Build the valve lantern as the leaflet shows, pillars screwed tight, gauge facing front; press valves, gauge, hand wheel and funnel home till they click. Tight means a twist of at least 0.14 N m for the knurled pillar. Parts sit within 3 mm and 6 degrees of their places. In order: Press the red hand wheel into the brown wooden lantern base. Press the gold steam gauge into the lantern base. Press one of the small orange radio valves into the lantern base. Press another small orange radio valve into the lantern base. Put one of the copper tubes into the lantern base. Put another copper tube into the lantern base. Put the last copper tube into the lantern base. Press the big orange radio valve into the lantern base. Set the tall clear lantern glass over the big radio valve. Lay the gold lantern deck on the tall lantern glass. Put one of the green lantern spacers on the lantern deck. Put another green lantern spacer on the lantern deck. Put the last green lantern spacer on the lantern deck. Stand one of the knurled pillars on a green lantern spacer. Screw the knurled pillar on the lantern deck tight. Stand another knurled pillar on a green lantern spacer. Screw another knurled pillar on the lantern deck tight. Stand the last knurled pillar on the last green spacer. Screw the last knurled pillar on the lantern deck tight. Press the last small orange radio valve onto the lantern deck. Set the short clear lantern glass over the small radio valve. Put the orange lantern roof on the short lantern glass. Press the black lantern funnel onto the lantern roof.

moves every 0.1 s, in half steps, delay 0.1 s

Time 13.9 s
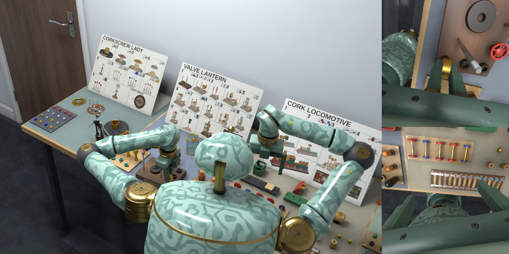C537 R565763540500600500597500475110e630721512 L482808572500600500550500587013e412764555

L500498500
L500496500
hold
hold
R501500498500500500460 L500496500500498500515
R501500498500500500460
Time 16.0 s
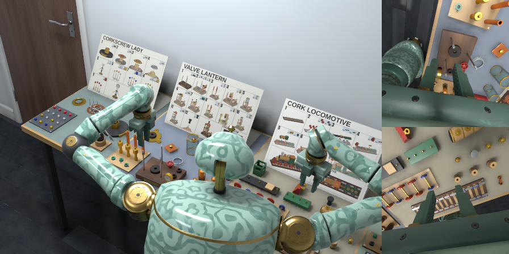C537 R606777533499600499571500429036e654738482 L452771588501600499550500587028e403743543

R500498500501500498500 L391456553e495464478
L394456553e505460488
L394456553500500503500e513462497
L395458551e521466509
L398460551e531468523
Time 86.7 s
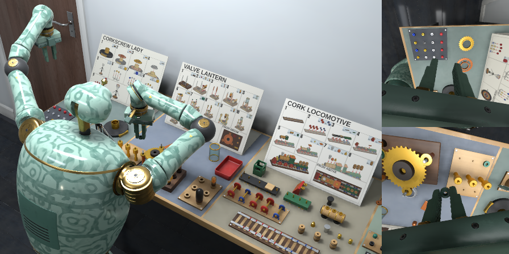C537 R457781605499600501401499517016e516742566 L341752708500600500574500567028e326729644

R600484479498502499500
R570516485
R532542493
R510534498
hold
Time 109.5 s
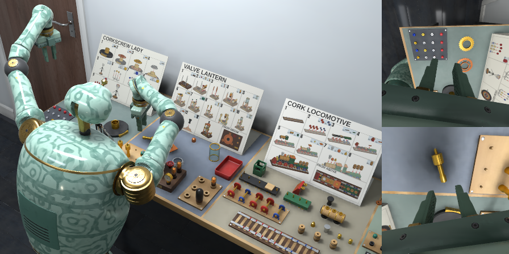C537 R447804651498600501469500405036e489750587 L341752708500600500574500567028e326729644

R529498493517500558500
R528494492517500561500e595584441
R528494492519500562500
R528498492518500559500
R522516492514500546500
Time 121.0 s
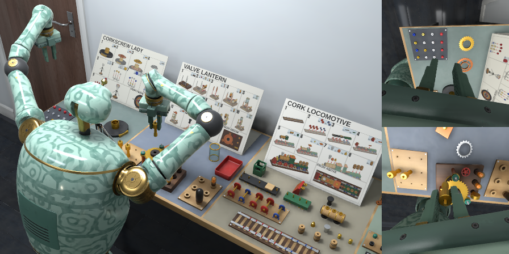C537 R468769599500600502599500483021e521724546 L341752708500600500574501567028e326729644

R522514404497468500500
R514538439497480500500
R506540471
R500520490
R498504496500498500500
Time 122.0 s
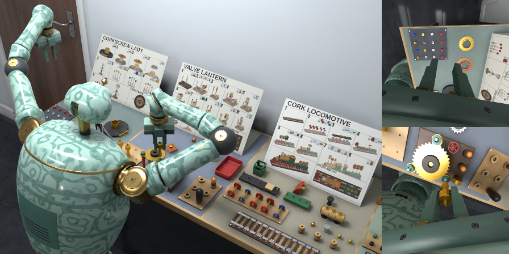C537 R473775581501600500600499504021e528729536 L341752708500600500574500567028e326729644

R502514501
R500512500
R498512499
R498512499500508500500
R498506499500550500500
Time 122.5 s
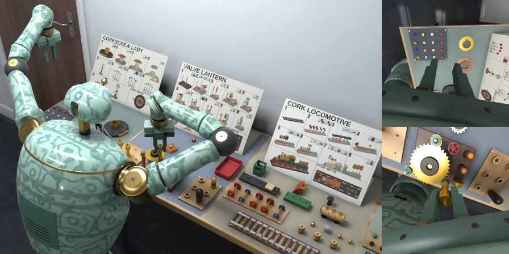C537 R473779582501600500600499503021e529731536 L341752708500600500574500567028e326729644

R498502499499594502500
R498502499499614502500
R498502499500618500500
R498502499500618500500
R500502500500618500500
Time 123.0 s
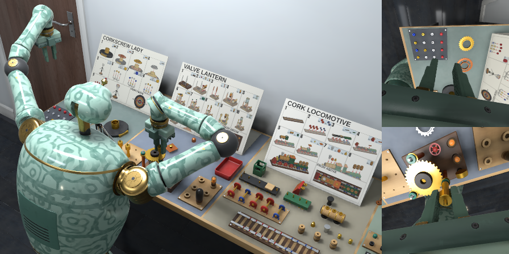C537 R473780582500600500563500422021e529733538 L341752708500600500574500567028e326729644

R499502502500618500500
R499502502501618498500
R499502502501616498500
R499502502501618498500
R500502503501618498500
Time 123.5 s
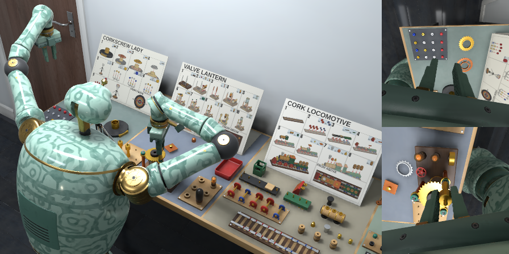C537 R473780581500600500457500410021e530736539 L341752707500600500574500567028e326729644

R502502501501618498500
R502502501501618498500
R502502501501616498500
R502502501501618498500
R502502501501618498500
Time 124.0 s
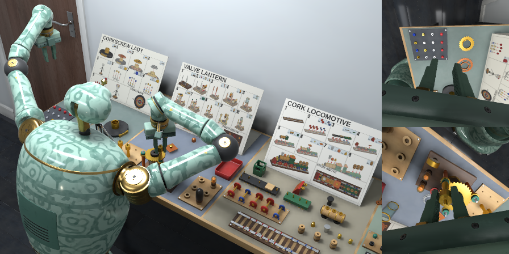C537 R473780581500600500400500499021e531740541 L341752707500600500574500567028e325729644

R502502501501618498500
R503502500498618499500
R503502500498618499500
R503502500498618499500
R503502500498618499500
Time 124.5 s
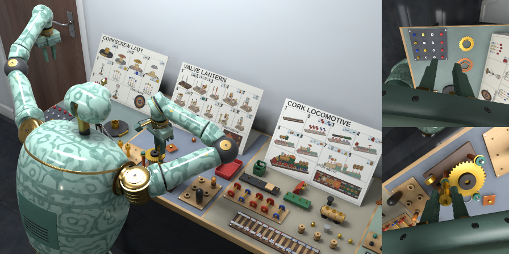C537 R473780581500600500456500590021e531745543 L341752708500600500574500567028e325729644

R501502498498618499500
R501502498498618499500
R501502498498618499500
R501502498500618500500
R500502497500610500500
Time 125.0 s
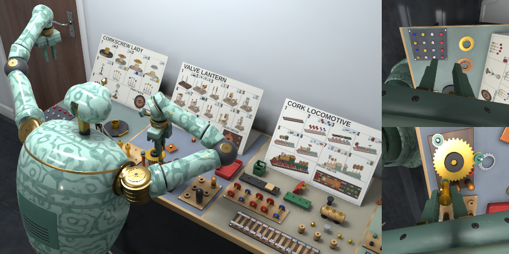C537 R473780582500600500562500579021e531751546 L341752708500600500574500567028e326729644

R500502497500568500500
R500502497500524500500
hold
hold
R500504497500492500512
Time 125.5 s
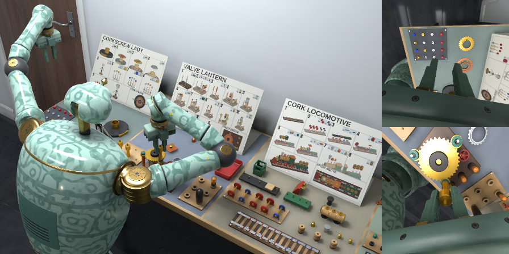C537 R473780582500600500588500547021e530753547 L341752708500600500574500567028e326729644

R500504497500478500500
R501502498500442500500
R501498498500404500500
R498498499500388500500
R498498499500386500500
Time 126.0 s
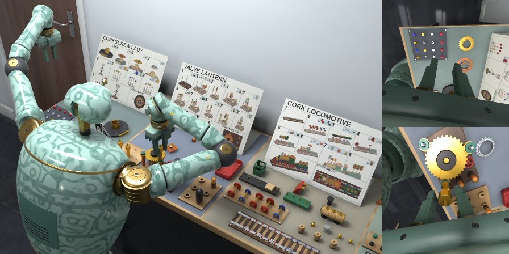C537 R473780581500600500551500586033e531749545 L341752708500600500574500567028e326729644

R500498500500384500500
R501498498500384500500
R501498498500386500500
R498498499500386500500
R498498499499384502500
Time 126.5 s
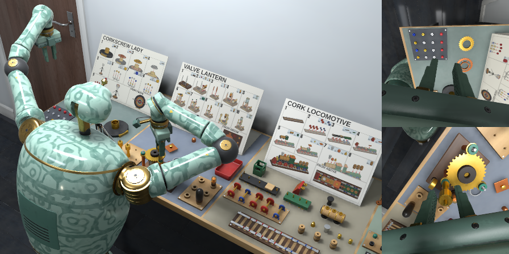C537 R473780581501600500446500584033e531742542 L341752708500600500574500567028e326729644

R500498500499384502500
R500498500502386501500
R500498500502386501500
R501498498500384500500
R500498497500386500500
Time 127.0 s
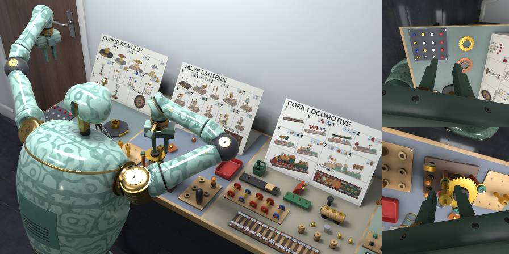C537 R473780582500600500401500489033e530738540 L341752708500600500574500567028e326729644

R498498499500386500500
R500498500500384500500
R500500500499384502500
R500498497499386502500
R498498499500386500500
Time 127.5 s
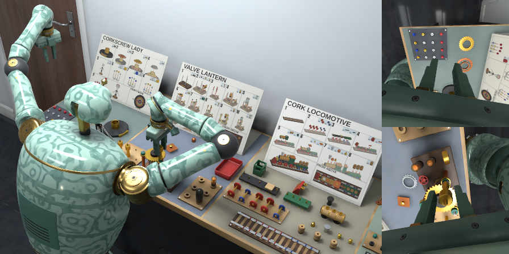C537 R473780582500600500466500406033e530734538 L341752708500600500574500567028e326729644

R500498500500384500500
R500498500500384500500
R500498500499386502500
R500498497499386502500
R500500497500392500500
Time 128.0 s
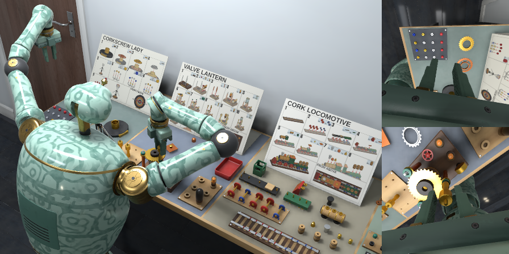C537 R473780582500600500569500427033e529732537 L341752708500600500574500567028e326729644

R500500500500434500500
R500498500500478500500
hold
hold
R498500499500508500483
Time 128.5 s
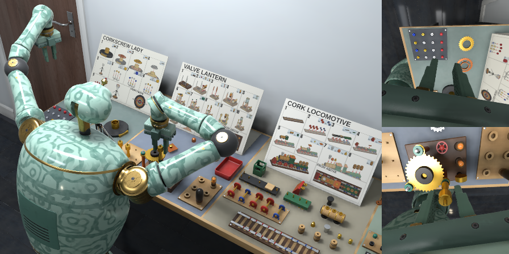C537 R473779582500600500592500461033e529731537 L341752708500600500574500567028e326729644

R498500499500522500500
R500500497500560500500
R501500498500598500500
R498500499500614500500
R498500499501618498500
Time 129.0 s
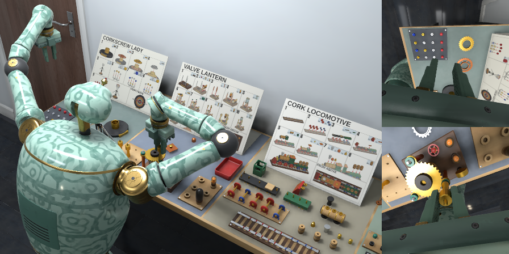C537 R473780582500600500557500418021e530733537 L341752708500600500574500567028e326729644

R500500500500616500490
R500500500500616500500
R500500500501618498500
R500500500501616498500
R500500500501616498500
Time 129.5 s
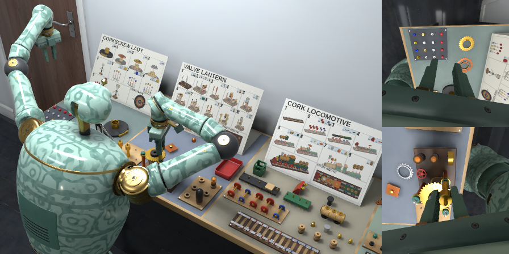C537 R473780581500600500451500413021e530736539 L341752708500600500574500567028e326729644

R500500500501616498500
R499500502501616498500
R499500502498616499500
R502500501500618500500
R502500501501618498500
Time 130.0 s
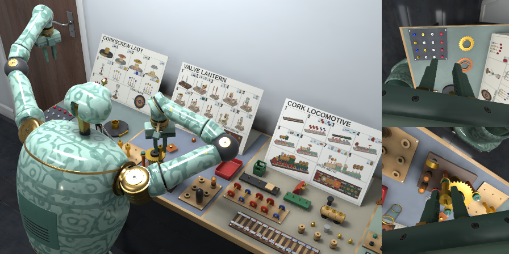C537 R473780581500600500400500506021e531740540 L341752707500600500574500567028e326729644

R502500501500616497500
R502500501500616500500
R502500501500618500500
R502500501498618499500
R502500501498616499500
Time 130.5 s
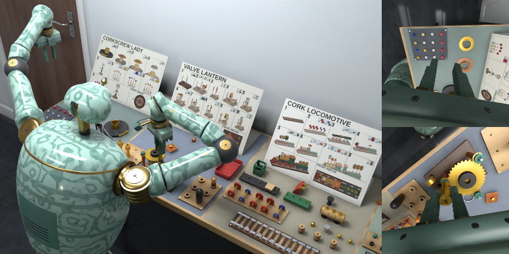C537 R473780581500600500462500593021e531745543 L341752708500600500574500567028e325729644

R502500501500616500500
R503500500498616499500
R503500500498616499500
R503500500498618499500
R501500498500610500500
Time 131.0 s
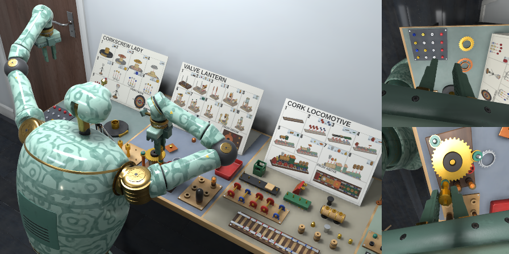C537 R473780582500600500567500574021e531751546 L341752708500600500574500567028e326729644

R501500498500566500500
R501500498500522500500
hold
hold
R501500498500492500512
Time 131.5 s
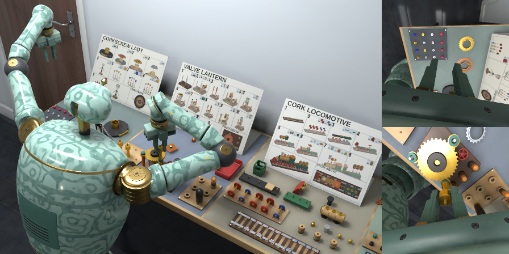C537 R473780582500600500591500541021e530752547 L341752708500600500574500567028e326729644

R501500498500476500500
R501498498500438500500
R498498499500402500500
R498498499500386500500
R501498498500384500500
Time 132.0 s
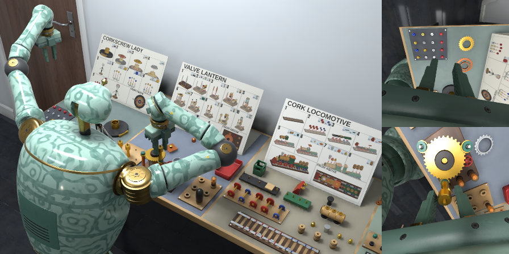C537 R473780582500600500555500583033e531748545 L341752708500600500574500567028e326729644

R501500498500384500500
R498500499500384500500
R498498499500384500500
R500498500500384500500
R500498500500384503500
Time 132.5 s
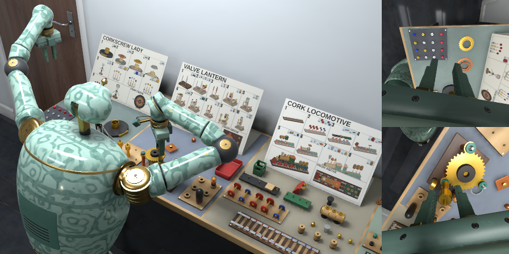C537 R473780582501600500449501586033e531742542 L341752708500600500574500567028e326729644

R500498500500384503500
R501500498500384500500
R500500497500382500500
R498498499500382500500
R498498499502384501500
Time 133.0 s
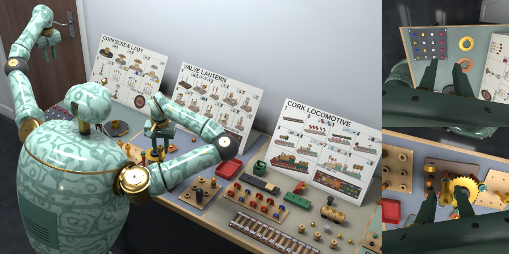C537 R473780582500600499400500491033e530737540 L341752708500600500574500567028e326729644

R500500500502384501500
R501498498500384500500
R500498497500384500500
R498498499500384500500
R500500500500384500500
